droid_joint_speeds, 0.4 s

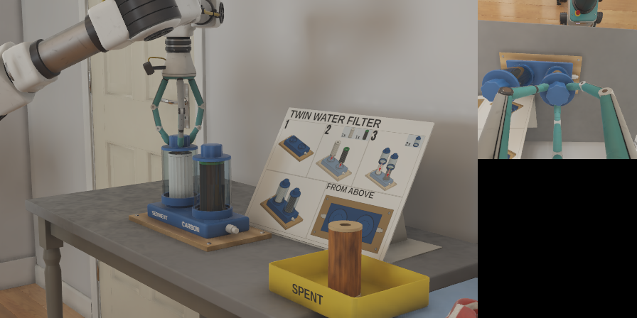R joints 140 53 -124 101 -66 87 161, 512 -238 198, 1 2 -100, 52 85 2, 41, tips 0 -27 199, 24 14 199, -23 13 199. Torso joints 248. Camera -491 -1642 444, 64 75 -17, 76 -65 -1

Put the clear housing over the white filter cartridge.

[-0.02, 0.01, 0.03, 0.00, 0.00, 0.02, -0.22, 0.73, 0.000, -0.031, 0.005, 0.035, 0.021, 0.009, -0.036, 0.020, 0.008, 0.000]
